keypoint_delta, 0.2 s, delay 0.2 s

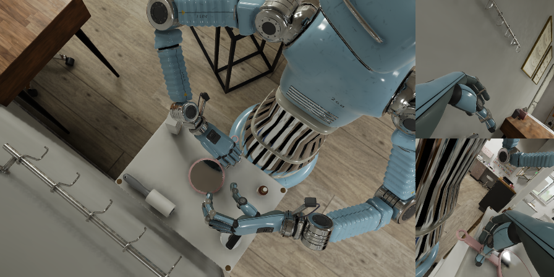R 65 1219 245, -2 100 1, 80 2 -60, 35, tips 16 63 127, 25 115 127, 6 115 127, -11 116 122, -27 118 106. L 40 900 68, -45 33 83, 89 19 41, 51, tips 16 -55 128, 25 -123 127, 6 -123 127, -11 -124 122, -27 -127 106. Camera 1994, 0 97 23, 100 0 0

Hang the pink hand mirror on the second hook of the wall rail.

R501506501495500502503501496t500500500i500500500m500500500r500500500l500500500 L500500500496499498504501502t500501500i500500500m500500500r500500500l500500500
